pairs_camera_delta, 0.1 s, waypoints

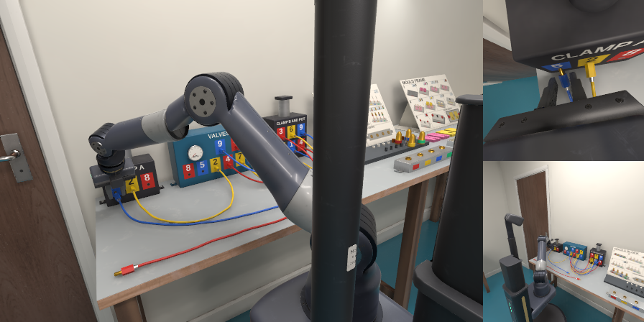R -392 100 852, -22 69 69, 83 -24 51, 26. Base. Camera 398, -7 -94 -33

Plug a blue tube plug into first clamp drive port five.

position x=+1 y=+6 z=+2 rotation rx=-1.2 ry=-0.5 rz=-1.2 | base forward=+0 left=+0 turn_left=+0.0
